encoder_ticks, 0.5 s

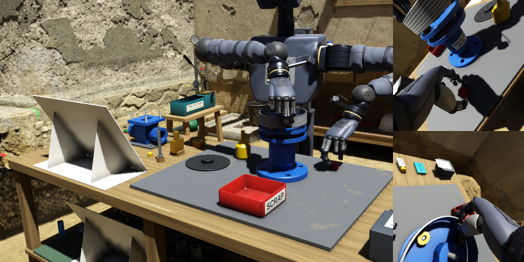R joints 102 -4 -94 71 -106 65 -127, 582 172 201, 0 0 -100, 88 47 0, 0, tips 15 41 123, 23 52 125, 6 52 125, -11 43 56, -22 42 51. L joints 107 85 -126 131 63 -39 25, 417 281 48, 0 0 -100, -86 52 0, 46, tips 15 -16 124, 24 -77 125, 6 -77 125, -10 -40 66, -22 -39 59. Torso joints 679. Camera 1776 532 536, -84 -47 -27, -48 88 -5
3206,2006,978,2854,842,2783,600,0,15,41,123,23,52,125,6,52,125,-11,43,56,-22,42,51,3264,3012,610,3534,2765,1600,2328,46,15,-16,124,24,-77,125,6,-77,125,-10,-40,66,-22,-39,59,679

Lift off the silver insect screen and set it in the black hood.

3289,2090,1015,2916,890,2878,647,0,23,87,90,18,29,111,3,27,107,-11,43,55,-22,42,51,3264,3010,611,3535,2763,1600,2331,46,15,-16,124,24,-76,125,6,-77,125,-10,-40,66,-21,-39,59,679
